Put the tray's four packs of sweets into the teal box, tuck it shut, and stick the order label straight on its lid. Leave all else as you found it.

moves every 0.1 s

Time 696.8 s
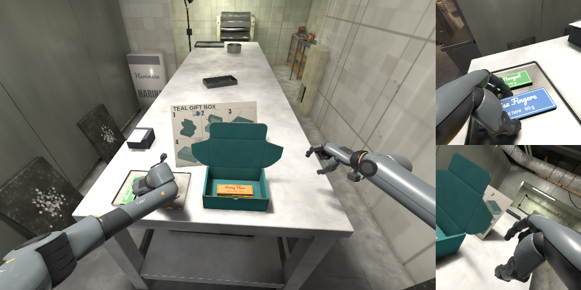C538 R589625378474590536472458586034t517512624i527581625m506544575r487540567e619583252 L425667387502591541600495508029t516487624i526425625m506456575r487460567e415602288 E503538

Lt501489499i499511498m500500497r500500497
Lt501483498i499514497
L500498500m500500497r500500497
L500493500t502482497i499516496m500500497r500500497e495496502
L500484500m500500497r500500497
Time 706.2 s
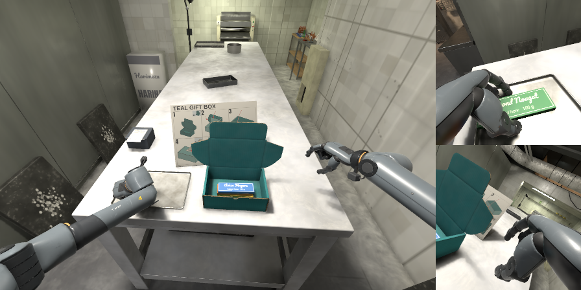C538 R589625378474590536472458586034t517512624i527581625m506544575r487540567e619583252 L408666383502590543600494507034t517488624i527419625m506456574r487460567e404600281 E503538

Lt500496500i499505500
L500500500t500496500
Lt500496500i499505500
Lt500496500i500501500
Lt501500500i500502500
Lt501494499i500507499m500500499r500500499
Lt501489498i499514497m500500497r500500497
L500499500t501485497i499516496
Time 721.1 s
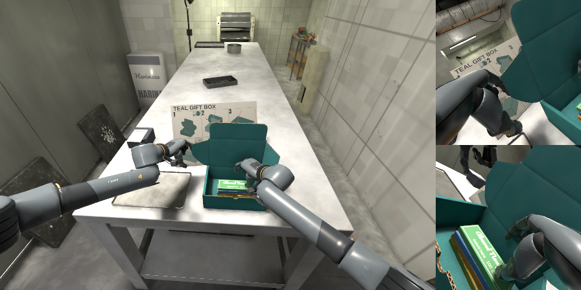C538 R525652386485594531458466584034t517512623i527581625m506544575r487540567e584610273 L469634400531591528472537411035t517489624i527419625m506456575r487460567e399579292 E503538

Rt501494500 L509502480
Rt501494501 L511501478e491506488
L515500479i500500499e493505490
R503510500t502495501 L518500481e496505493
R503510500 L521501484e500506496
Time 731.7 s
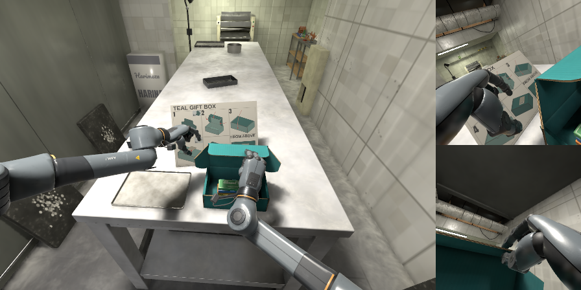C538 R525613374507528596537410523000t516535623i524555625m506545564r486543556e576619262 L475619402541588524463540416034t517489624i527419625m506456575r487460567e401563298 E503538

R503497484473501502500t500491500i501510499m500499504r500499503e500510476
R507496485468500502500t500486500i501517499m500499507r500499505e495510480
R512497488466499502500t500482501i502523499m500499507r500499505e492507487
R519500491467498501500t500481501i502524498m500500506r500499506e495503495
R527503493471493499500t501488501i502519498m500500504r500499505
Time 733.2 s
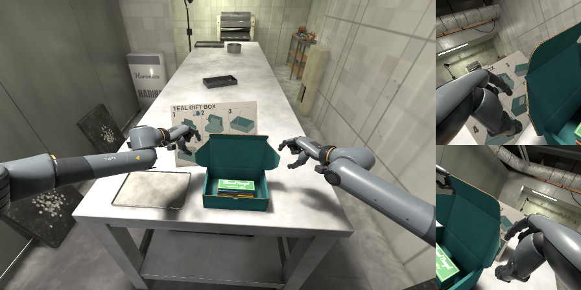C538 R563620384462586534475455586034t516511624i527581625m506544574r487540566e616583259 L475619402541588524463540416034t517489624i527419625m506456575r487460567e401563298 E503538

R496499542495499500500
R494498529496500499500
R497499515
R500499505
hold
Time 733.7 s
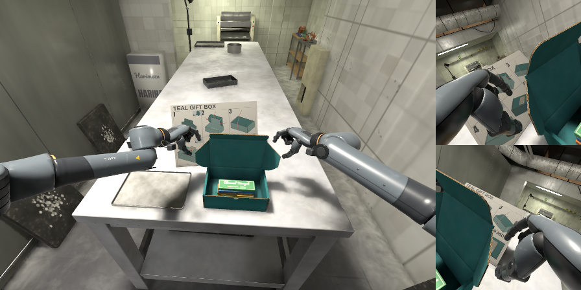C538 R561620394462588530474459588034t516511624i527581625m506544574r487540566e610580273 L475619402541588524463540416034t517489624i527419625m506456575r487460567e401563298 E503538

hold
hold
hold
R498501501 L502500501
R497502501500501500500 L506500501500501500500
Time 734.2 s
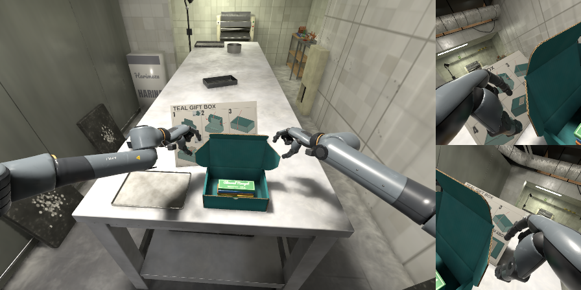C538 R561621394463588530475459588034t516511624i527581625m506544574r487540566e609580273 L476619403541588524463540416034t517489624i527419625m506456575r487460567e401563298 E503538

R492501501499501500500 L513500500
R487501501499501500500 L518499500499501500500
R482500501499501499500 L520499499
R480500500 L521499498499500501500
R479499500499500500500 L521500496498500501500
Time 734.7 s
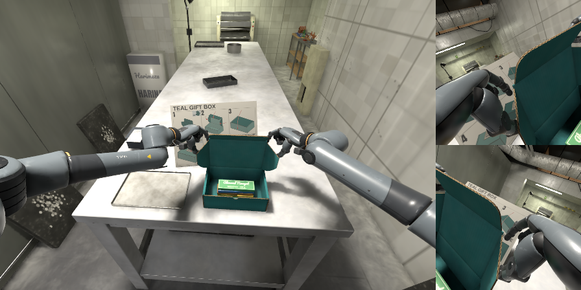C538 R552621395464589529475461589035t516511624i527581625m506544574r487540566e607583275 L485619402541589522462539416034t517489624i527419625m506456575r487460567e405563301 E503538

R479499500499500500500t501500500 L520498496
R483500498 L517499495
R488501495501500500500 L512500493501500500500t501499499
R493503490504500501500 L506503489504500498500
R496506485507500502500t502502500 L503505484507500497500
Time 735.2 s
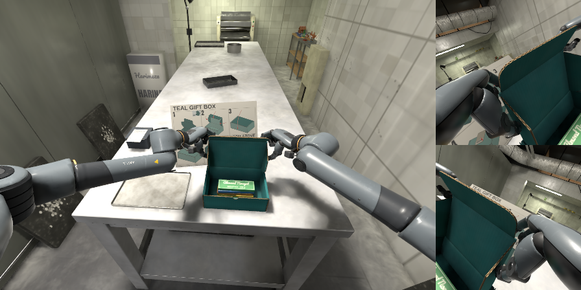C538 R546622392463588531476458588035t516511624i527581625m506544574r487540566e605587274 L492620398542588525462541417035t516489623i527419625m506456575r487460567e406569300 E503538

R498509481511500503500 L500508481510500495500
R499512480514500504500 L499510480513501493500t502499500
R501516481515500505500t502501500 L498513481515500493500
R502518482516500506500t502500500 L498516482516500492500t503500501
R502520484517500505500 L497519484516499492500
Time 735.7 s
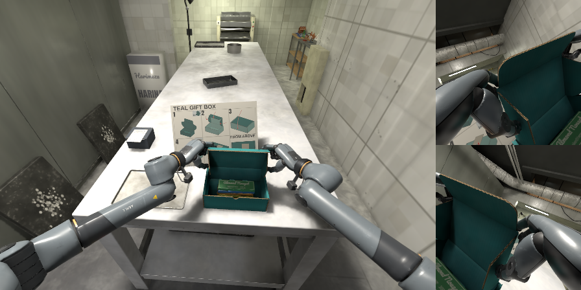C538 R545627384457575550479438576033t517513623i527582625m506544574r487540566e603603259 L491624390551575542467562429034t516488623i527419625m506456575r487460567e405600282 E503538

R502521485516500505500 L495521486515499493500
R501521486515500504500t501499500 L496520488514499493500
R502521489513501504500i500499500 L497520490513499494500i500500499
R501517492509501503500i500498500 L498516492510500496500
R501512496506500502500 L499511495506500497500
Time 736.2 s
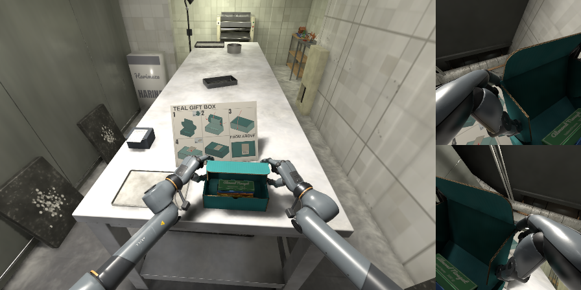C538 R545635377453557567484419557034t517512623i527581625m506544574r487540566e595615248 L489633384558557559475581447034t518488624i527419624m506456575r487460567e421622263 E503538

R500506498504500501500 L500506498503500498500
Rt501499501 Lt500500501
Rt500498501 Lt500501500
Li500500501
R500500501499500500500t500495500i500502501
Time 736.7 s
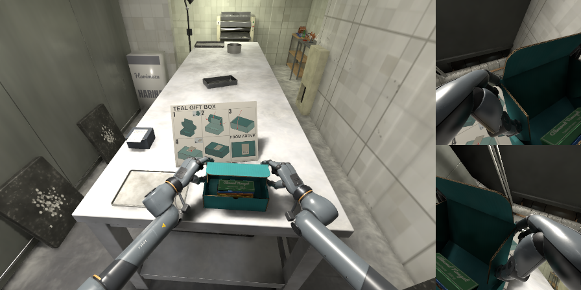C538 R546636377453555569485418555035t517511624i527581625m506544574r487540566e595615248 L489635383558555560476582448034t517489624i527419625m506456575r487460567e423623261 E503538

R504496501495500499500t500489499i501509500
R509490500489501497500t500484499i501514500
R514480501482502494500t501485499i501510500 Lt499500500
R517471500476502492500t500495500
R511461497475505491500t500502500
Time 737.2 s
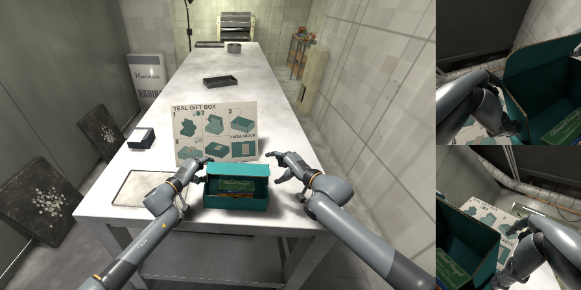C538 R551630377459574553481436574059t517494623i528595625m506544574r487540566e605606250 L489635383558555560476582448034t516489624i527419625m506456575r487460567e423623261 E503538

R501456494477507489500t500505500e522462520 Lt501500500i500500499
R485455493482508488500e509472526
R472458493487509488500e496484532
R458471495492509490500e482499535
R448485498496507492500 Lt501500500
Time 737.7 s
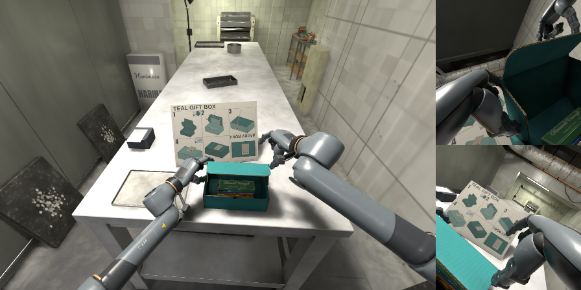C538 R539608373483593532485465593054t517499623i528595625m506544574r487540566e607595264 L489635383558555560476582448034t516488624i527418624m506456575r487460567e423623262 E503538

R442495500499505494500
R439500500500505495500
R440502500501504495500 Li500501501
R444503500501504495500
R457507500501503496500e467502520
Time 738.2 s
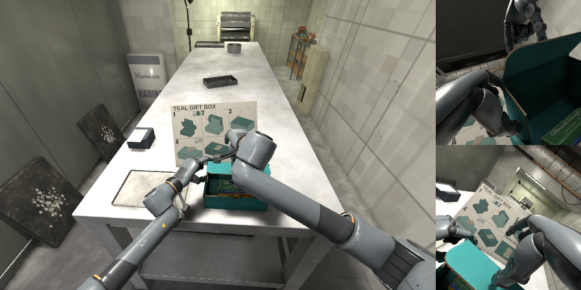C538 R509609373495594534490466593054t517499623i528595625m506544574r487540566e585600282 L489635383558555560476582448034t516488623i527418625m506456575r487460567e424623261 E503538

R472513499e479502510 Lt502500500
R488519498500501499500e491505500 L501499502498500501500
R497523496 L500499504495502503500t501501500
R500525493 L497499510488505506500
R500523493 L493502517481507510500
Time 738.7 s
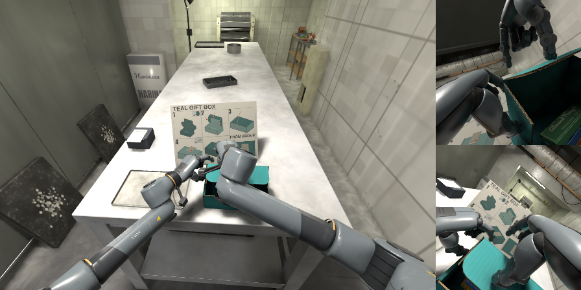C538 R503619371497594534491466594053t518500623i528595625m506544574r487540566e579603282 L488635386557566549468573439035t517490623i527419625m506456575r487460567e415618268 E503538

R500519495t499498501i500499500 L490510527479508513500
R500513497 L488520536479507515500t500499500e491429566
R501507499 L491526538484505515500t499499500e519449556
R502503500 L498529532490504513500e536473540
Rt500501500 L505530517496503509500e535496521
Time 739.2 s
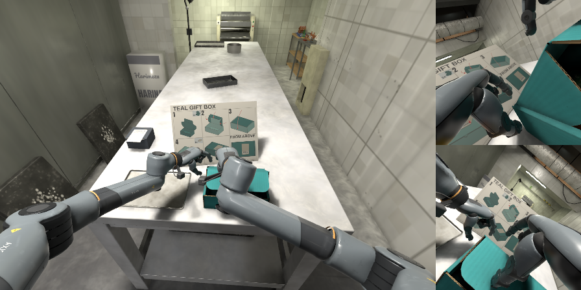C538 R503624370497594534490466594055t517497624i528594625m506544574r487540566e580605279 L485646401543587523448545427034t517489623i527419625m506456575r487460567e416590297 E503538

Rt500501499 L508527505500501506500
Rt499501499 L507522497
Rt499501499 L505515497501499502500
L502508499
hold
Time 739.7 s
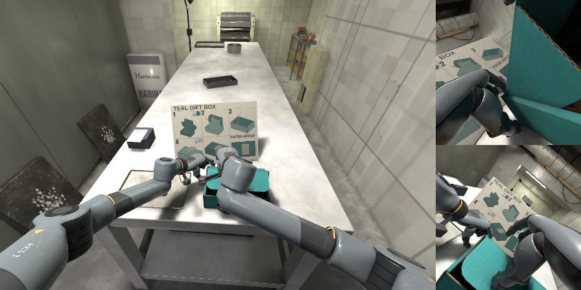C538 R503624370497594534490466594055t517497623i528594625m506544574r487540566e580605280 L488656402538590524445542428034t517489623i527419625m506456575r487460567e424594298 E503538

Rt500502500
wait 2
Rt499502501
L500500499
L500499499
L500499499
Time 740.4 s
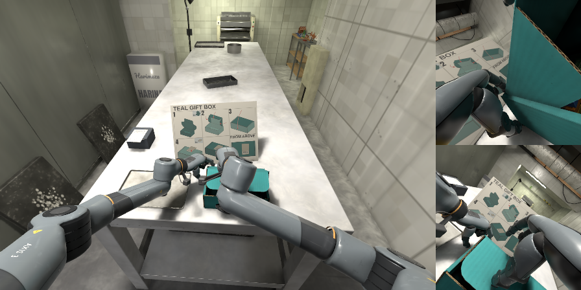C538 R503623370497594534490466594054t517498624i528594625m506544574r487540566e580605280 L487656401537590524445542428034t517489623i527419625m506456575r487460567e423594298 E503538

hold
Rt500502500
hold
R501501501
R501503502 L501500498
R502506504 L501500496
R502509507 L500500495
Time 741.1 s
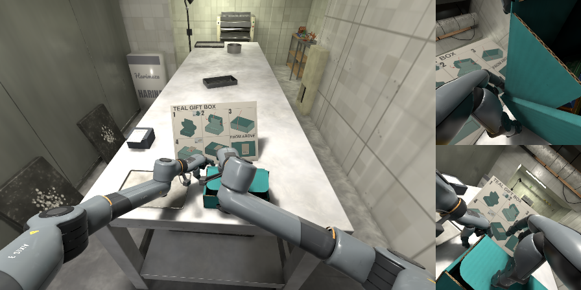C538 R503625370497594534491466594054t517498623i528594625m506544574r487540566e580605280 L488656401537590524445542428035t517489623i527419625m506456575r487460567e422594297 E503538

R502511509 L500500495
R501511510t499504501 L501500497i500502499
R501510511
R502509512t499506501
R501508512t499507501 Li500504500
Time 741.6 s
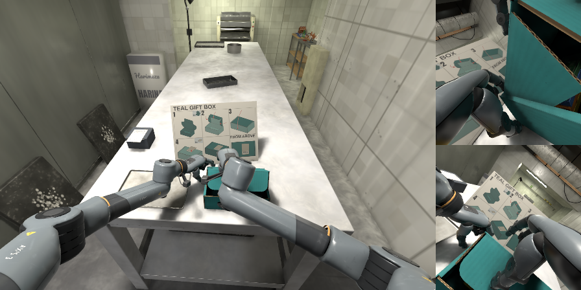C538 R504630376497594533490467594057t517495623i528594625m506544574r487540566e578605280 L487656399537590524446542427035t517489623i527417625m506456575r487460567e420594297 E503538

R501506509t499508501
R501505506
Rt500508501 Li499504500
Li499505500
hold
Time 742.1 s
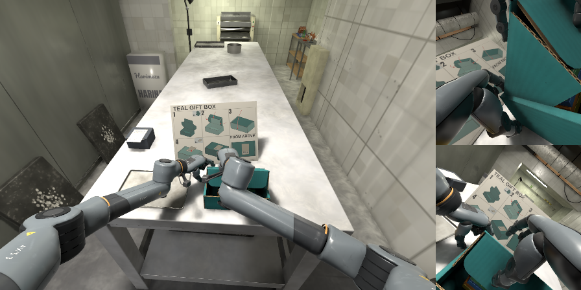C538 R504631378497594533490466594054t516498623i528594625m506544574r487540566e577605281 L487656400537590524446542427035t517489623i527417625m506456575r487460567e420594297 E503538

hold
Rt500506501
R500501500t500502500i500497499 Li499505500
R500503497502499500500t500501500i499492499
R500505494503499501500t501500500i499489500
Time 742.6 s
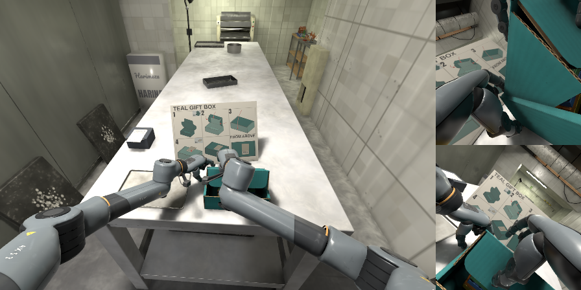C538 R504632377497594534490466593052t516498623i527590625m506544574r487540566e578606280 L487656400537590524446542427035t517489623i527419625m506456575r487460567e420594297 E503538

R501507492504499501500i499488500e507504492
R501509491505500501500t500506501i500498501
R501510491505500500500t500509501i500499500m500500498r500500498
R500512491505500500500m500500497r500500497
R500512492506500501500t500511500i500496499
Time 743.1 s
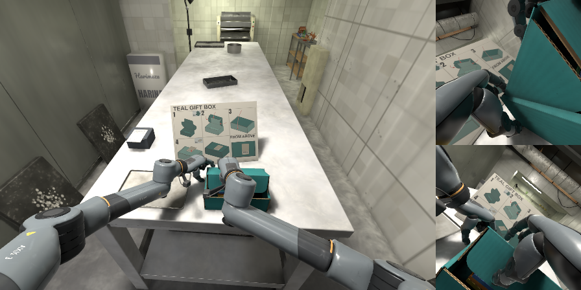C538 R504636373496591541490459590046t517500624i527581625m506545573r487540565e580609275 L488656399538590524446542427034t517489623i527420625m506456575r487460567e420594297 E503538

R500512492506500501500m500500497r500501498
R501511493506500501500t500510500i500497500r500501498
R501510494506500501500t500510500i500497500
R501510495505500501500t500510500i500497500 Li500502499
R500509496504500501500t500510500i500497500 Li500501499
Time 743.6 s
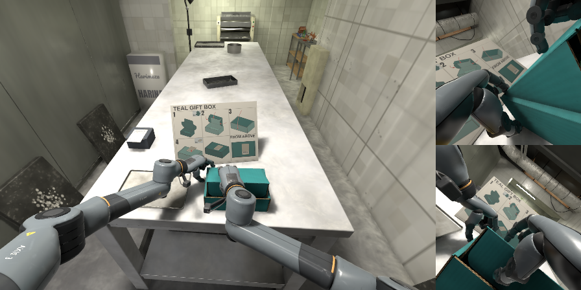C538 R504642370495586550490450586038t517506624i526576625m506546571r487541562e581613269 L488656399538590524445542428033t517489623i526421625m506456575r487460567e420594297 E503538

R500506498503500500500t500510500i500497500m500498499
R500504499503500500500
Rm500499498 Li500500501
hold
hold
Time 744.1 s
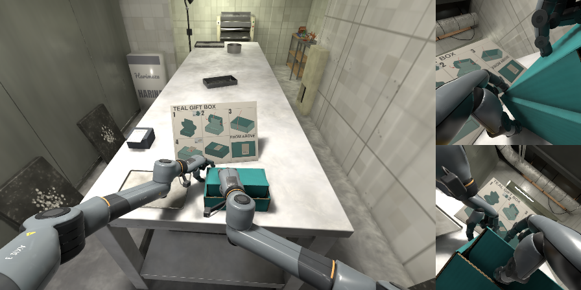C538 R504643370495585553491447584036t517508624i526575625m506545570r487541562e580614268 L488656399538590524445542428034t517488624i527420625m506456575r487460567e420594297 E503538

R501500499498500500500t500504500i500499500m500499500
R501500498496500500500t500501500m500500501
R501500497493500500500t500499500i500501500 Li500500499
R501500496491500499500t500498500
R501500495489500498500t500499500i500500499e502493510
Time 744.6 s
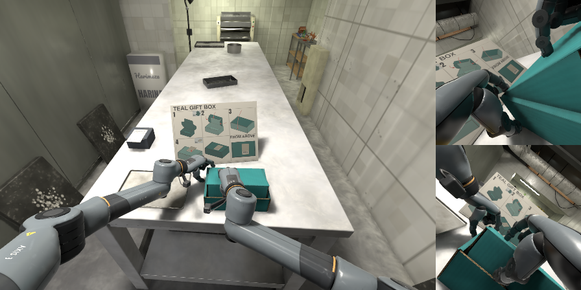C538 R505643368495590543490457590041t517505624i527581625m506545571r487541562e581613269 L488656399538590524445542428034t517488624i527420624m506456575r487460567e420594297 E503538

R500501495489500498500t499498500i500499500e502492510 Li500499500
R500505494491500499500t499496500i500504500m500499501r500500501 L498497501500500499500
R500508493495500499500t500498500i501506500m500499502r500499503 L496494502
R500513494500500500500t500501500m500499503r500499504 L490487502499500498500
R500518495504500500500t500503500i500503500 L484480502499499496500
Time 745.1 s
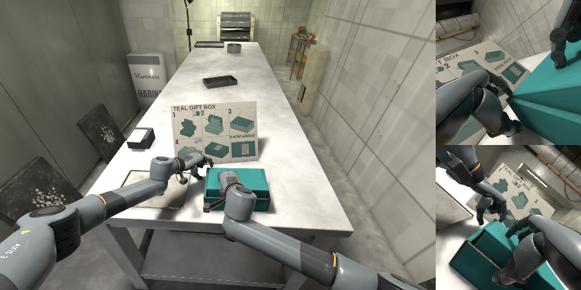C538 R505647365496594535490465593047t517503624i527589625m506544573r487540565e581612271 L485651400540589523446543427034t517488624i527419624m506456575r487460567e418592297 E503538

R499519496505499501500t500503500i500501500m500500502r500500502 L474475499501496495500
R499518498505499501500i500500501 L467473494504493493500
R500515499503500500500i500499501 L462471490506490493500
R500513499i500498500 L462472488506490493500
R499509500 L470478491505492494500
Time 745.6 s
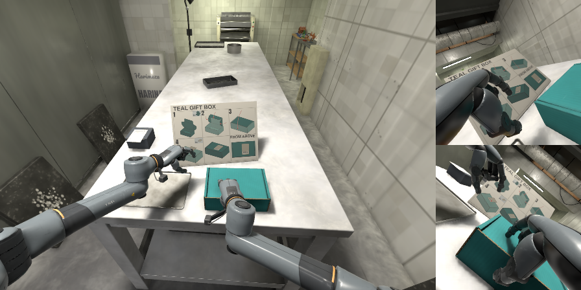C538 R505654364496591540490459591045t517505624i528590625m506544575r487540567e581615267 L467636396545581536463554425034t517488624i527419624m506456575r487460567e401593285 E503538

R500506501500500500500i500497500 L480487495504494496500
R500503501 L491495499
R500498502i500495501
R502490502i499494501
R504482501500500500500e509494504
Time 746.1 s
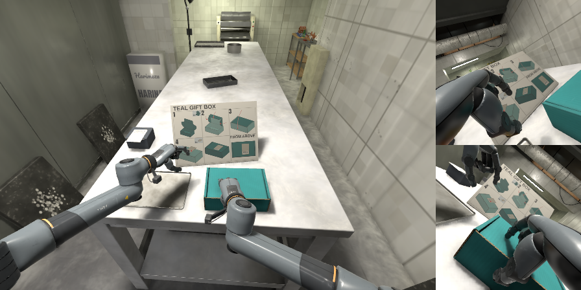C538 R505653364495591540490460591044t517505624i527587625m506544575r487540567e581615266 L463634395546579540467557425034t517488624i527419624m506456575r487460567e397595279 E503538

R509475499501500500500i500499500 L500499499
R514473498502500500500i500501499
R517474498502500500500i500502499
R517477499502500500500
R513483500i500501500
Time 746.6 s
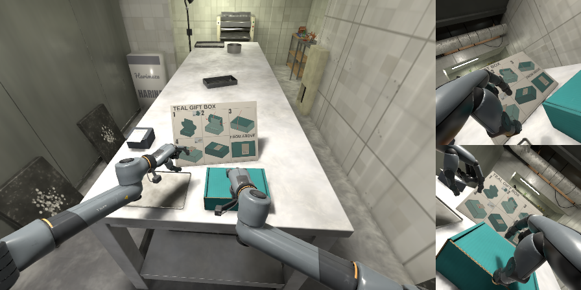C538 R513638363495590543490456589044t517505624i527587625m506544575r487540567e589611265 L463634395546579540467557425034t517488624i527419624m506456575r487460567e397595280 E503538

R508490500
R504495500
hold
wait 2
Lt500501500i500499501m500500501
Lt500506501i501492502m500499512
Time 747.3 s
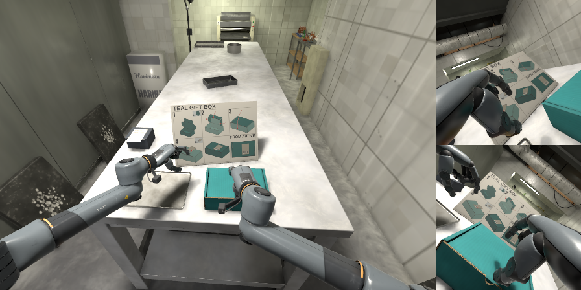C538 R515637363495590543490457590044t517505624i527587625m506544575r487540567e591610265 L463634395546579540467557425035t517489624i527418625m506456576r487460567e397595279 E503538

Lt500514501i502484501m500485534
Lt500520499i502483499m500456545
Lt500518497i502484497m500443534
Lm500455515
Lm500476502
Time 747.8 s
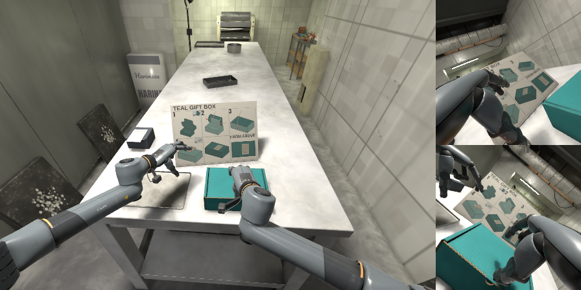C538 R515637363495590543490457590044t517505624i527587625m506544575r487540567e591610265 L463634395546579540467557425096t516512622i529394624m506399626r487460567e397595279 E503538

hold
Lm500496499
hold
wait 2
R501499500
hold
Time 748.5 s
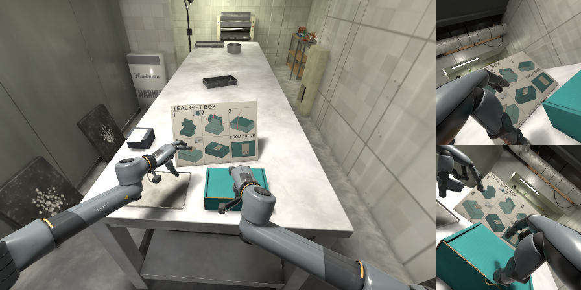C538 R515636363495590543490457590044t517505624i527587625m506544575r487540567e591610265 L463634395546579540467557425096t516513622i529394623m506393625r487460567e397595279 E503538

R500499500e503501502 Le498502500
Re503504503 Le497503501
Re503507503 Le495503501
Re502509503 Le494503502
Re503511504 L500499500e493503502
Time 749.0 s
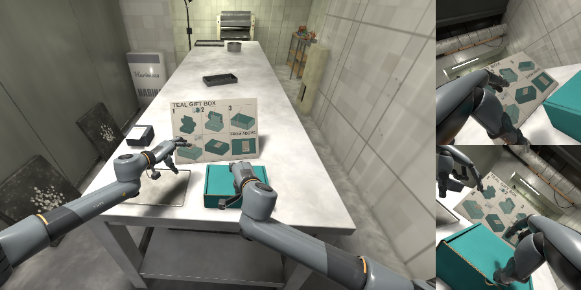C538 R515631363495590543490456590044t517505624i527587625m506544575r487540567e592608266 L463629395546579540467557425096t516513622i529394623m506393625r487460567e395591280 E503538

R500499499e503512504 Le493503502
R500499499e502513505 L500499500e492503502
Re502514506 Le492503503
Re502515506 Le493504503
Re502515506 Le493503503
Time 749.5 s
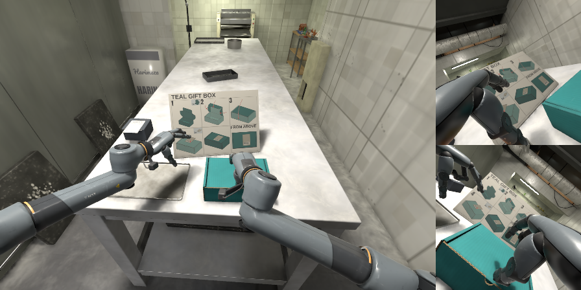C538 R515621363495590543490456589044t517505624i527587625m506544575r487540567e593605269 L463618395546579540467557425096t516513622i529394623m506393625r487460567e391583281 E503538

Re501515506 Le493503502
Re501514506 L500500500e494503502
Re501514506 L500500500e495503502
R500500499e501514506 Le495502502
Re501514507 Le495502502
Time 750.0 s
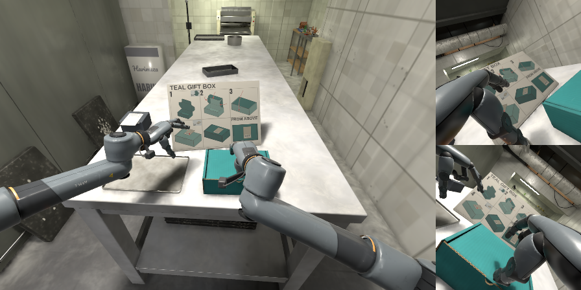C538 R515611363495590543490456589044t517505624i527587625m506544575r487540567e593603273 L463608395546579540467557425096t516513622i529394623m506393625r487460567e388575283 E503538

R500500500e500513507 L500500500e496502502
Re500512506 Le497502501
Re500509504 Le498501501
Re500507503 Le499501501
R500500500e500505502 L500500500e499501500
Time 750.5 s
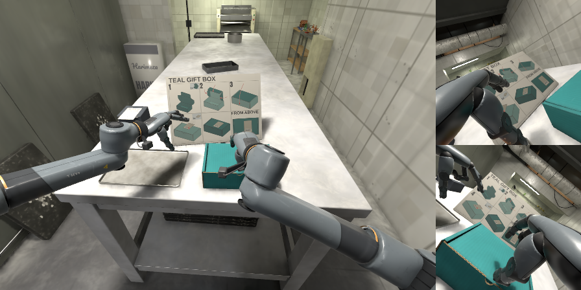C538 R515603363495590543490456589044t517505624i527587625m506544575r487540567e593600276 L464600395546579540467557425096t516513622i529394623m506393625r487460567e387567283 E503538

Re501503502 L500501500
hold
hold
hold
hold
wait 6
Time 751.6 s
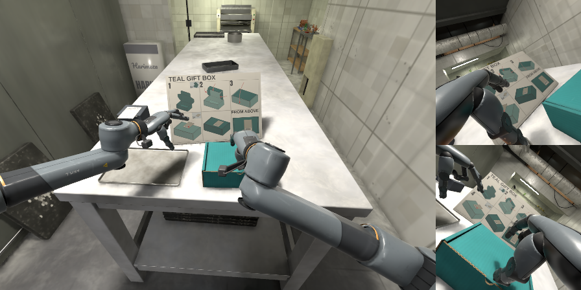C538 R515602363496590543490456590044t517505624i527587625m506544575r487540567e593599276 L463599395546579540467557425096t516513622i529394623m506393625r487460567e387566283 E503538

R508499499500499501500 L492499499501499500500t500491502i500502501m500502500
R519497499499497502500 L482498499502497500500t500485502i499507501m500508500
R535495500498496502500 L468497498504494501500t500483501i499511501m500512500
R548493500497494503500 L456496498506492501500t500487500i499510500m500512500
R555492499497493504500e541477466 L449495498508492501500t500488500i499507499m500512500
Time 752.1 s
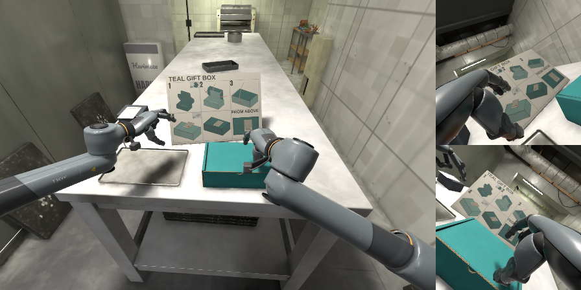C538 R528600363490591540486459590044t517505624i527587625m506544575r487540567e604596268 L450598395542577548473561426073t517495623i528406626m506405624r487460567e383570276 E503538

R558491499496493504500 L445495498508491501500t500487500i499508499m500512500
R560492500496493504500 L443496498508490501500t500484500i499511500m500512500
R559492500496493504500 L443497499508491501500t500487500i499511500m500512500
R557492500496493504500 L444501499508491501500i499512500m500512500
R551493500496494504500 L445506499508490500500t500499500i499512500m500512500
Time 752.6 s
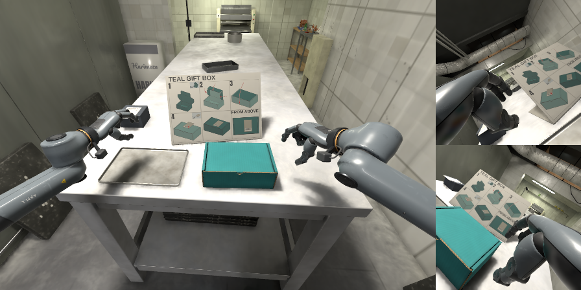C538 R557596363479592533478463590044t517505624i527587625m506544575r487540567e622577249 L422595395532570564482570431040t517477624i527419625m506422625r487460567e380583262 E503538

R538494501497496503500 L446514499508490501500t500499500i499511500m500505500
R525496501498497502500 L448521500508490501500t500499500i499506500m500505500
R512498501 L450524500508490501500i500501500m500502500
L455523500507491500500t501493499i500503499m500505499r500500498
L468518499505493500500t500499500i500502500m500501500r500500501
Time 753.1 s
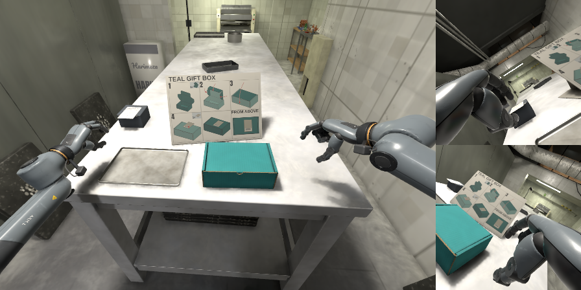C538 R572594363473592528474465590044t517505624i527587625m506544575r487540567e625569244 L392605395518559578494580441026t517474623i525431625m506432624r487460566e389602256 E503538

R500501499 L480512499503495501500i500501500r500500501
L491505500i500499500r500500501
L497501500m500499500
hold
hold
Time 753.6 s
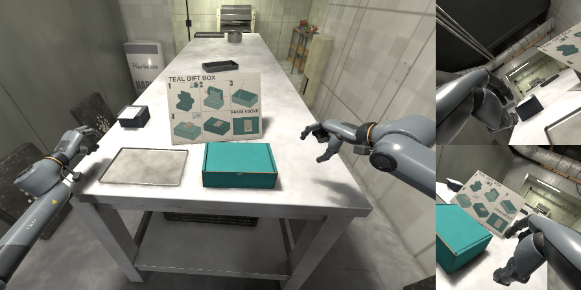C538 R572594362474592528474465590044t517505624i527587625m506544575r487540567e625569244 L386609395514557581496582443026t517474624i525432624m506432624r487460567e392605257 E503538

B504500500
B515500500
B530500500
B543500500
B553500500
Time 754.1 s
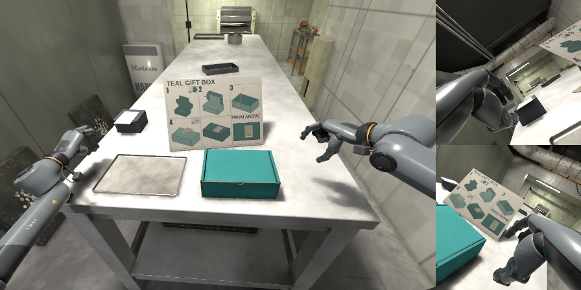C538 R572594363474592529474465590044t517505624i527587625m506544575r487540567e625569246 L386608396514557581496582443026t517474624i525432624m506432624r487460567e392605258 E503538

B557500500
R500500501 B555500500
B547500500
B536500500
B521500500
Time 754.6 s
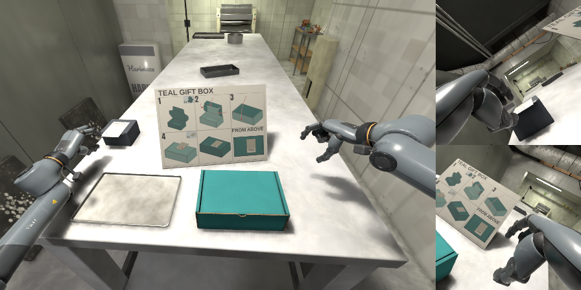C538 R572594362473592528474466590044t517505624i527587625m506544575r487540567e624569243 L386609395514558580496581442026t517474624i525432624m506432624r487460567e392605255 E503538

hold
hold
hold
hold
hold
